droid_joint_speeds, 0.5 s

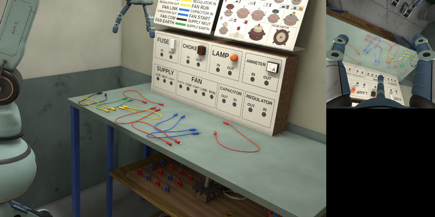R joints 23 3 71 4 97 -112, 396 -148 445, 0 0 -100, 0 100 0, 142, tips 0 -82 147, 71 41 147, -71 41 147. Torso joints 235. Base. Camera -333 -1251 630, 58 74 -34, 80 -60 7

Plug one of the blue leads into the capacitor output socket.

[-0.02, 0.02, -0.03, -0.01, 0.01, 0.02, 0.00, 0.000, 0.000, 0.000, 0.000, 0.000, 0.000, 0.000, 0.000, 0.000, 0.000, 0.043, 0.016, 0.030]
